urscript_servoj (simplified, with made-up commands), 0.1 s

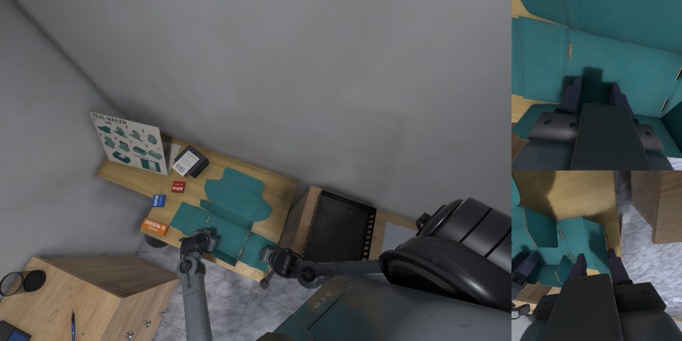R joints -26 21 -52 101 25 -53 92, 162 -58 67, 23 13 -96, -84 -47 -27, 42. L joints -5 -1 -13 72 -15 -56 -34, 374 86 18, 13 -22 -97, -87 -49 0, 54. Torso joints 681. Base. Head -37 69. Camera 205 -34 988, 29 -22 -93, -61 -80 0
right: servoj([-0.4451, 0.3580, -0.9102, 1.7714, 0.4360, -0.9260, 1.6074])
right: rq_move(141)
left: servoj([-0.0849, -0.0262, -0.2281, 1.2581, -0.2665, -0.9855, -0.5962])
left: rq_move(108)
set_torso([0.681])
set_base([0.000, 0.000, 0.0000])
set_head([-0.6509, 1.2000])

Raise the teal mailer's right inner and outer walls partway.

right: servoj([-0.4478, 0.3598, -0.9036, 1.7738, 0.4248, -0.9173, 1.6130])
right: rq_move(249)
left: servoj([-0.0857, -0.0263, -0.2332, 1.2414, -0.2603, -0.9688, -0.5980])
left: rq_move(107)
set_base([0.000, 0.000, 0.0002])
